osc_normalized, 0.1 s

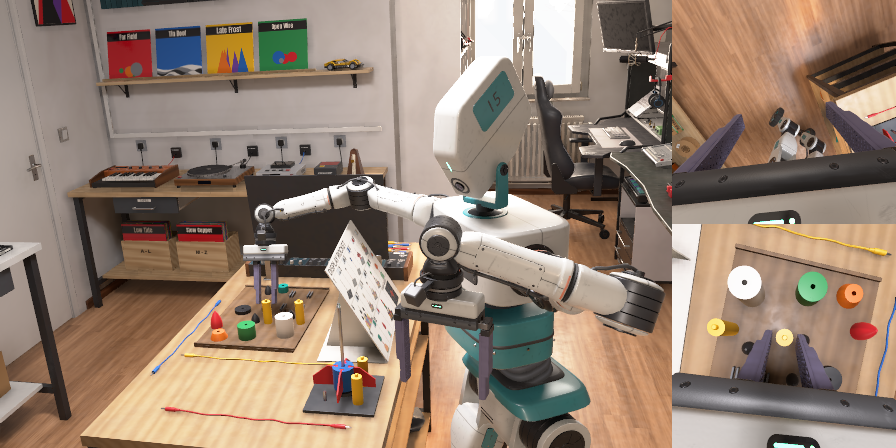R 517 -520 81, 14 31 -94, 90 -44 -1, 37. L 365 393 283, 0 0 -100, 70 -71 0, 128. Base. Camera 780 1282 890, -25 -92 -31, -96 29 -7

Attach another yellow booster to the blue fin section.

[0.005, 0.011, -0.033, 0.000, 0.000, 0.000, 0.42, 0.000, 0.000, 0.000, 0.000, 0.000, 0.000, -1.00, 0.000, 0.000, 0.000]
